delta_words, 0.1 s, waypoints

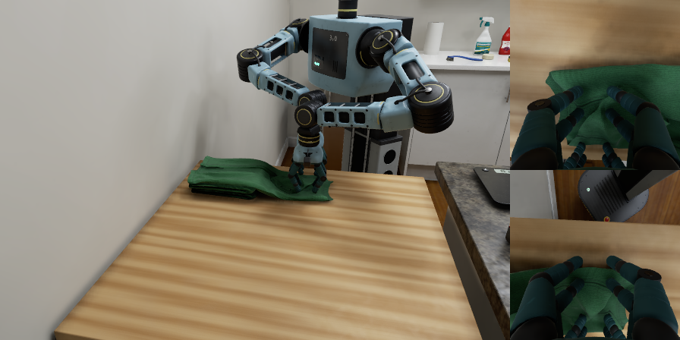R 165 546 1160, 0 100 -1, 99 0 -17, 31, tips 18 -24 131, 19 23 132, -19 24 131, -19 -24 131. L 145 544 1043, 0 100 1, -99 0 17, 31, tips 19 24 132, 19 -24 131, -19 -24 131, -19 24 131. Base. Camera 1425, -1 43 90, 100 2 0

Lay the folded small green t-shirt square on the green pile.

R down 8 away 1 tipaway 0 open 1t500501500i500500500m500498500r500502500 L down 7 away 1 tipaway 0 open 1t500499500i500500500m500500500r500500500 B500500500
